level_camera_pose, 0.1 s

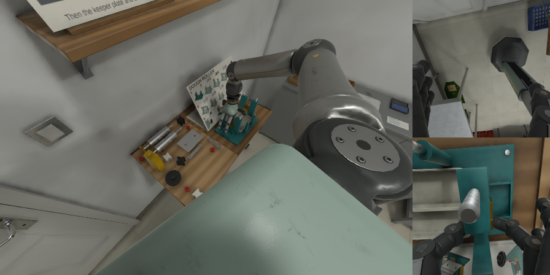R 142 678 565, 5 100 -7, -63 -2 -78, 26, tips 0 -23 144, 23 78 145, 0 21 146, -23 78 145. L -521 188 -150, 2 100 1, 81 -2 59, 126, tips 0 76 145, 23 -74 147, 0 -74 147, -23 -74 147. Base. Head -36 56. Camera 765, 0 83 55, 100 0 0
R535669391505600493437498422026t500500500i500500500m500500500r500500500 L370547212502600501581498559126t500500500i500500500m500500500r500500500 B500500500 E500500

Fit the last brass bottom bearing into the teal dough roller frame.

R536670391506600493437498423011t500523490i500501500m500465483 L370547212501600501581498559126 E501500
